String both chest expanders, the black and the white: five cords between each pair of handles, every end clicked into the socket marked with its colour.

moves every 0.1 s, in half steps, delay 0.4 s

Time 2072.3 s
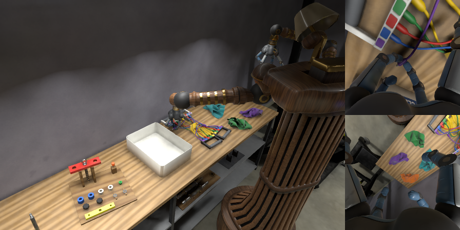C532 R693654696500600500430500572163t500352655i579501679m500535632r420500679e795606681 L519778648500600500580500560163t500649655i512501677m500466632r483499679e523661554

L476494546513528506500e502510524
L478498546513528506500e503514522
L480500541513524504500e504516516
L488504526508516503500
L498510510505508503500
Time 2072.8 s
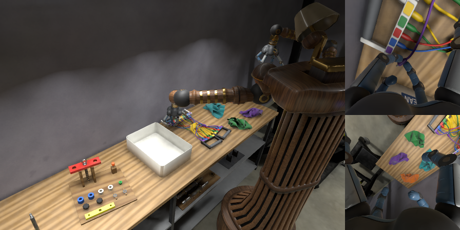C532 R693654696500600500430500572163t500352655i579501679m500535632r420500679e795606681 L514773658498600508590498544163t500649655i512501677m500466632r483499679e523658557

L500506502
hold
hold
hold
hold
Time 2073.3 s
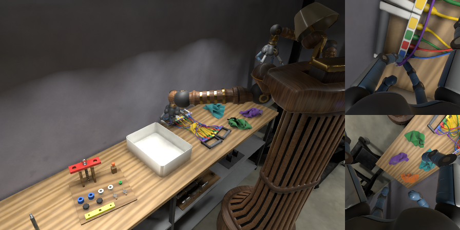C532 R693654696500600500430500572163t500352655i579501679m500535632r420500679e795606681 L511775664497599515595498532163t500649655i512501677m500466632r483499679e524661559

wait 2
L502500500502502500500
L502504500
L502506498504500501500
L502506498504500501500
L502506498504500501500
L502506498504500501500
